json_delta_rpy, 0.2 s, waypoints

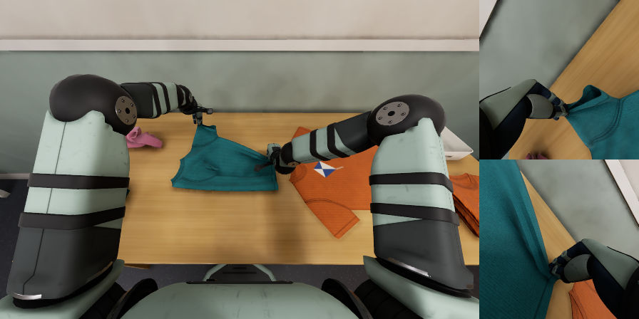R 577 -132 26, 28 0 -96, 96 0 28, 0, tips 11 35 103, 18 38 104, 3 41 106, -11 38 102. L 683 171 134, 0 0 -100, -100 1 0, 0, tips 9 -34 106, 15 -41 105, 2 -44 107, -11 -38 102. Base. Head 0 52. Camera 131 0 584, 61 0 -79, 0 -100 0

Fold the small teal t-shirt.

{"right": {"position": {"x": -0.4, "y": -0.4, "z": -0.1}, "thumb": {"thumb_x": 9.5, "thumb_y": 38.2, "thumb_z": -27.6}, "index": {"index_x": -4.0, "index_y": -23.8, "index_z": -16.2}, "middle": {"middle_x": 2.5, "middle_y": -15.3, "middle_z": -9.2}, "ring": {"ring_x": 0.0, "ring_y": 0.3, "ring_z": 0.0}}, "left": {"position": {"x": 3.7, "y": 1.3, "z": -0.3}, "rotation": {"roll": 0.1, "pitch": -0.2, "yaw": 0.0}, "thumb": {"thumb_x": 5.7, "thumb_y": -22.2, "thumb_z": -8.1}, "index": {"index_x": 2.0, "index_y": 10.1, "index_z": -3.5}, "middle": {"middle_x": 1.8, "middle_y": 9.1, "middle_z": -4.5}, "ring": {"ring_x": 0.1, "ring_y": -0.7, "ring_z": 0.1}}, "base": {"forward": -0.1, "left": 0.0, "turn_left": 0.0}}
